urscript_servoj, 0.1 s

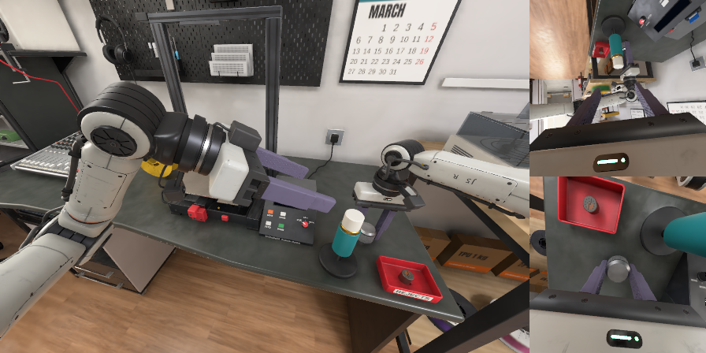R joints 93 29 -97 70 -85 85 -142, 568 -194 763, -1 1 -100, -5 100 1, 50. L joints 62 34 -31 132 76 -79 19, 411 -2 1020, 40 -78 -48, 89 45 0, 80. Torso joints 211. Base. Camera 157 20 1200, 81 19 -55, 22 -97 0
servoj([1.6159, 0.5125, -1.6971, 1.2289, -1.4910, 1.4865, -2.4860]) # right
rq_move(155) # right
servoj([1.0741, 0.5935, -0.5433, 2.3100, 1.3302, -1.3717, 0.3241]) # left
rq_move(95) # left
set_torso([0.211])
set_base([0.000, 0.000, 0.0000])

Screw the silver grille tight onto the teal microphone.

servoj([1.6435, 0.5163, -1.6860, 1.2400, -1.4782, 1.5168, -2.4876]) # right
rq_move(181) # right
servoj([1.0738, 0.5944, -0.5422, 2.3121, 1.3306, -1.3718, 0.3251]) # left
set_base([0.000, 0.000, -0.0001])
